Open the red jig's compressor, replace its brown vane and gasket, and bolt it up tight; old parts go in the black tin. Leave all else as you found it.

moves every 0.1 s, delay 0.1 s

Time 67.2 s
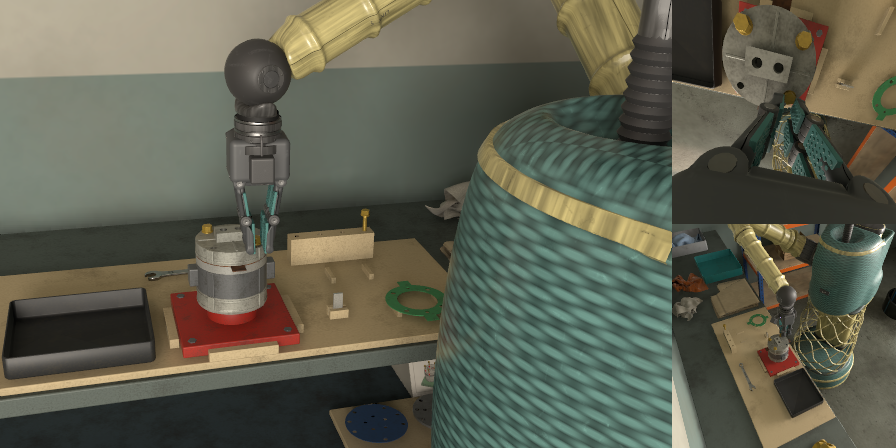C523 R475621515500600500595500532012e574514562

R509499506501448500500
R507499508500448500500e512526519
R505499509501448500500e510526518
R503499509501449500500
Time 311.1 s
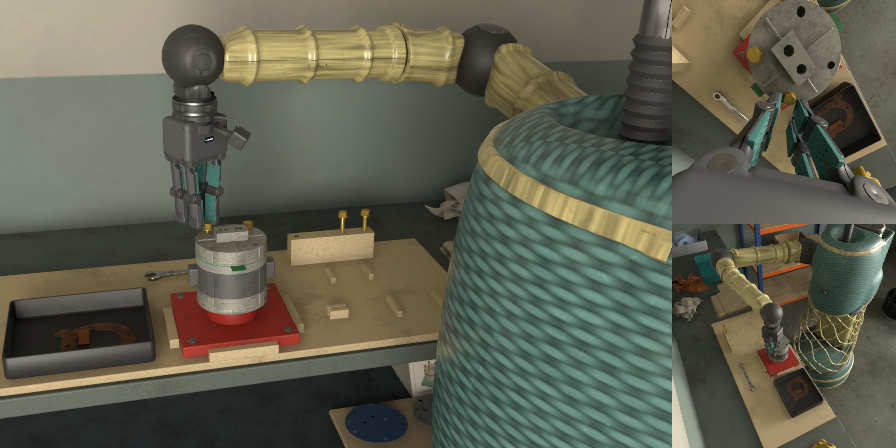C523 R449621533500600499446499416019e561569582

R497500490501447500500
R500500490500447500500
R501500492500461500488
R500500500500501500500
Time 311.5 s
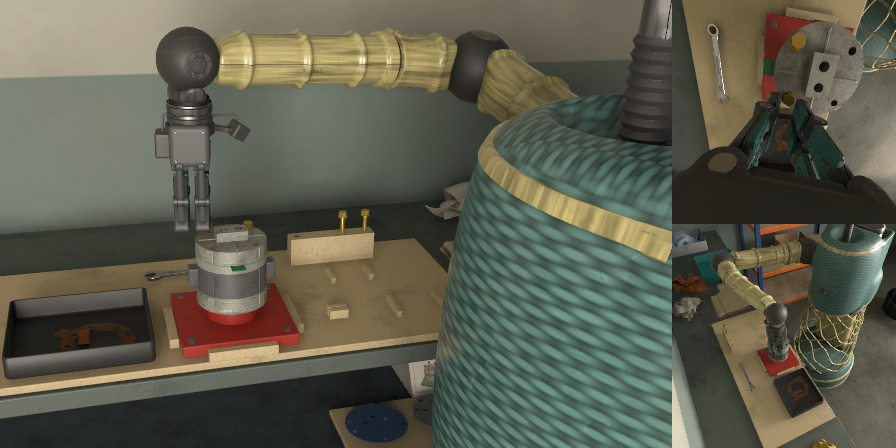C523 R449621529500600500521499402018e558572582

R499500506500536500500e503499501
R500499509500550500500
R502499509499552500500
R504499509500552500500
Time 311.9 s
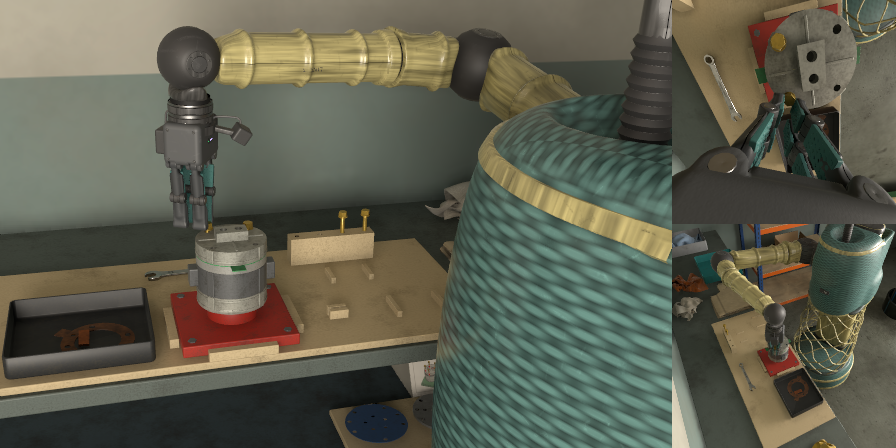C523 R449621531500600500471500404012e558571582

R505499508500551500500e510493502
R507499506500551500500e509495502
R508499505500551500500e509492501
R509499503500551500500e510491501
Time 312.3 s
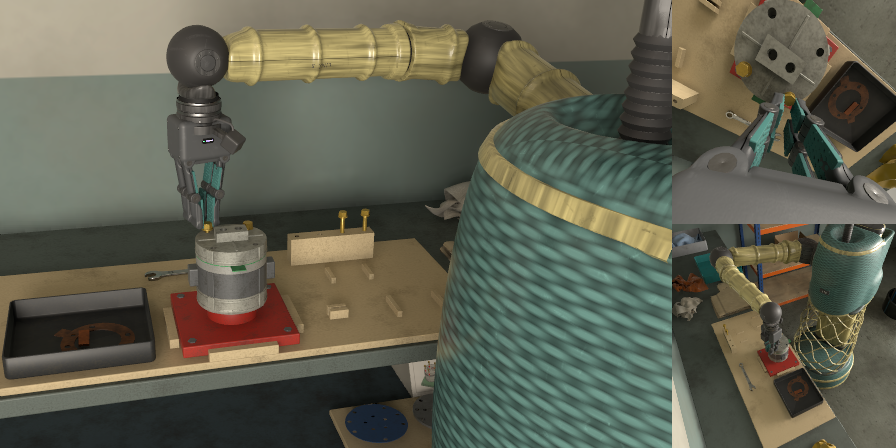C523 R451621535500600500411499453012e562568583

R509499502500550500500e509493501
R508499500500545500500
R505499500500526500500
R502499500500508499500
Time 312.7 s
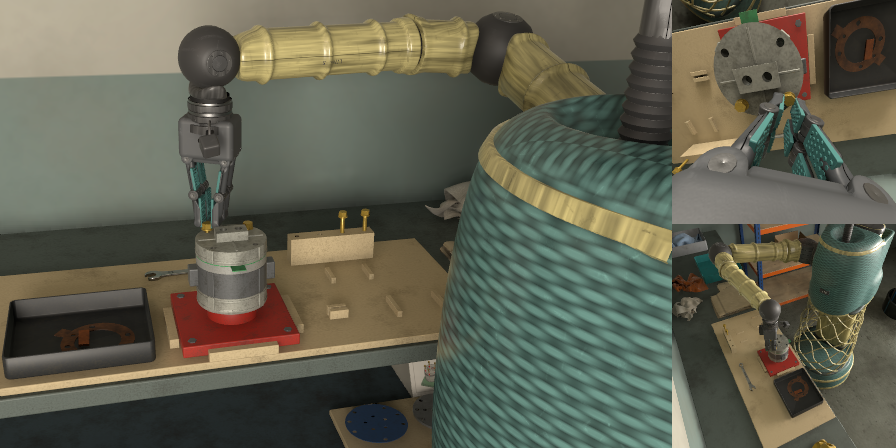C523 R455621535499600500402499521012e566565583

hold
hold
R496499501500479500510
R492499501500458500507
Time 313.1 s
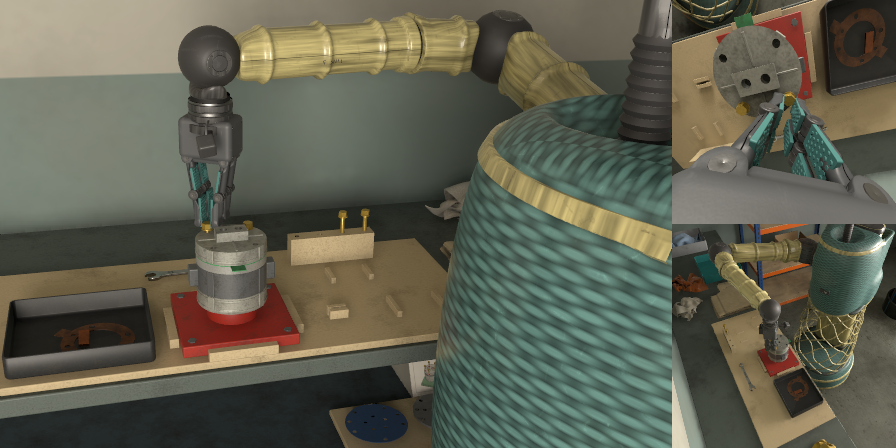C523 R455621535500600500402500519012e567564583

R491500500500451500500e490509499
R491500497501450500500e489511499
R491500495501450500500e490510499
R492500493500449500500
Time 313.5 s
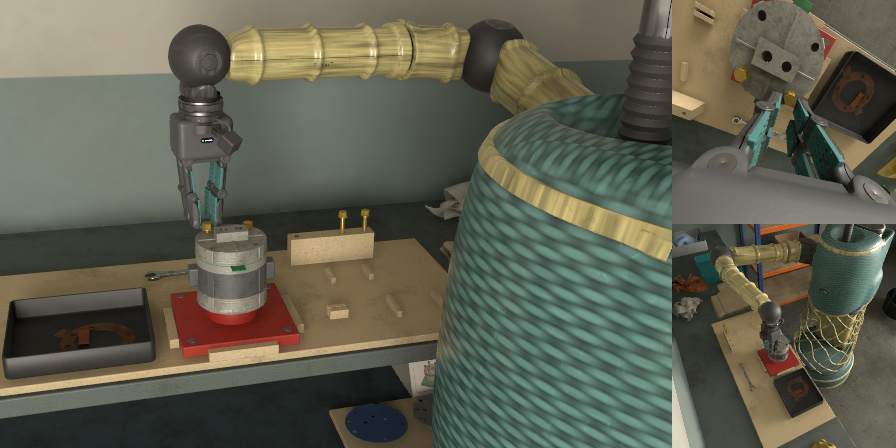C523 R451621535500600500415500448019e563568583

R494500492500449500500
R496500492501449500500
R497500491501448500500e493507499
R498500490501448500500e493509499
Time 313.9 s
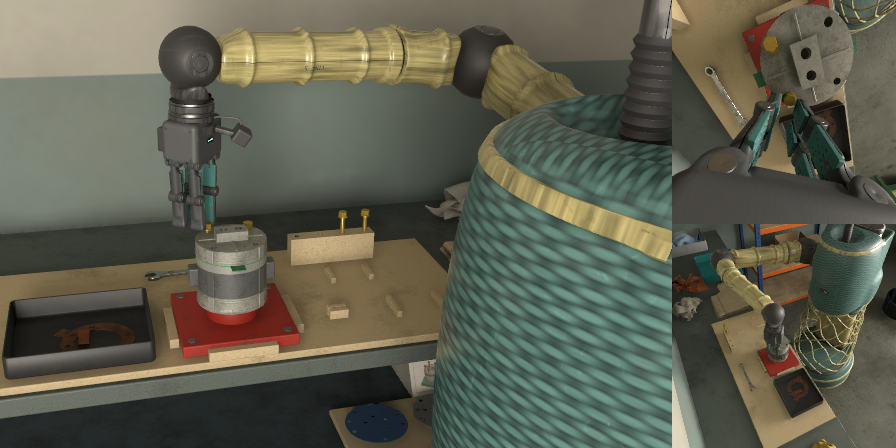C523 R449621531500600500477500403019e559570582

R500500490501452500488e496508500
R501500497500485500500
R500499505500526500500
R500499509499548500500
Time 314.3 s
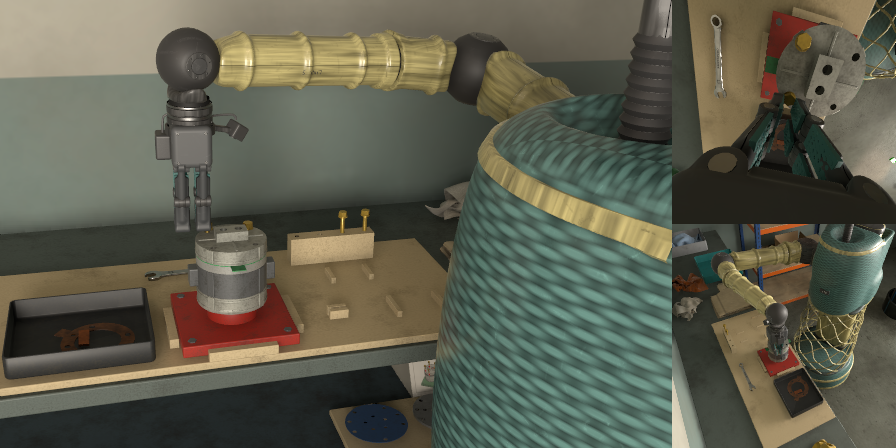C523 R449621529500600500516500401012e558573582

R502499509499553500500e506494501
R504499509500552500500e506495501
R505499508500551500500e507493501
R506499506500550500500e508492501
